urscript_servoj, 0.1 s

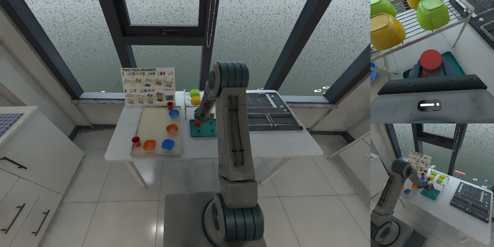R joints 1 46 4 113 -136 33 -24, 673 -44 110, 68 -31 -66, -40 -92 1, 47. Torso joints 532. Base. Camera 2 146 791, 66 -4 -75, -6 -100 0
servoj([0.0103, 0.8018, 0.0785, 1.9703, -2.3809, 0.5728, -0.4137])
rq_move(147)
set_torso([0.532])
set_base([0.000, 0.000, 0.0000])

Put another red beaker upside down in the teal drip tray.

servoj([0.0437, 0.8852, 0.0647, 1.9116, -2.3757, 0.6417, -0.3598])
rq_move(152)
set_base([0.000, 0.000, -0.0004])
